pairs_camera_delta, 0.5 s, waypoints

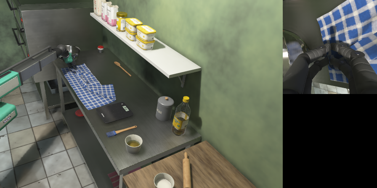R -600 -267 2027, 8 33 94, 22 92 -34, 0, tips 18 -3 147, 18 7 147, -18 8 146, -18 -9 146. Camera 1039, 9 -82 -56

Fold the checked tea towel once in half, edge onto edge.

position x=-8 y=+7 z=+6 rotation rx=-3.8 ry=-2.1 rz=+0.7 thumb thumb_x=+0 thumb_y=+16 thumb_z=-9 index index_x=+0 index_y=-23 index_z=-12 middle middle_x=+0 middle_y=-18 middle_z=-10 ring ring_x=+0 ring_y=+19 ring_z=-10
